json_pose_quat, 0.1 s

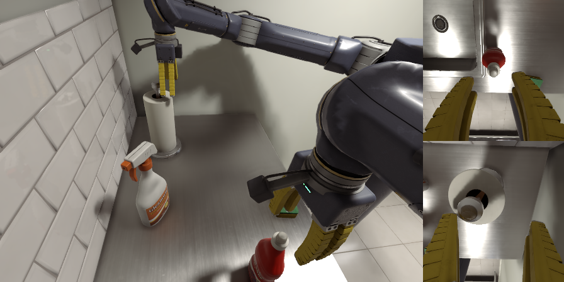R 730 -239 1163, 0 0 -100, 0 -100 0, 110. L 469 280 1149, 0 0 -100, 20 -98 0, 65. Camera 641 435 1486, -8 -76 -65, -100 6 5
{"right": {"position": [0.730, -0.239, 1.163], "rotation": [0.000, -1.000, 0.000, 0.000], "gripper": 0.110}, "left": {"position": [0.469, 0.280, 1.149], "rotation": [0.000, -0.995, -0.099, -0.001], "gripper": 0.065}}

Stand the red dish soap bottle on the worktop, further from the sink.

{"right": {"position": [0.730, -0.239, 1.162]}, "left": {"position": [0.469, 0.279, 1.123], "gripper": 0.064}}
